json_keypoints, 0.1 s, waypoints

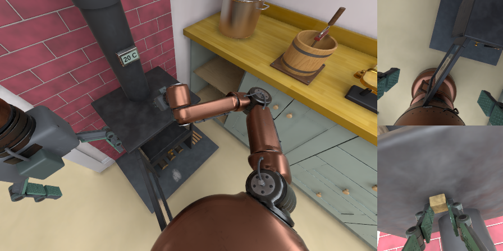R 737 -260 814, 68 -2 -74, 2 100 0, 27. L 506 64 1036, 0 0 -100, 0 -100 0, 138. Camera 287 -47 1381, 37 -35 -86, -69 -73 0
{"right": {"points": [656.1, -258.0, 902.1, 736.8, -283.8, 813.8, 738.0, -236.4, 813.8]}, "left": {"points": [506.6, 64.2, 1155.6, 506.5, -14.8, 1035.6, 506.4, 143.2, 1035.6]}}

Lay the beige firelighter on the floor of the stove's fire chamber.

{"right": {"points": [646.2, -258.5, 924.1, 727.5, -280.6, 836.2, 728.4, -240.4, 836.2]}, "left": {"points": [506.6, 64.4, 1155.5, 506.6, -14.6, 1035.5, 506.5, 143.4, 1035.6]}}
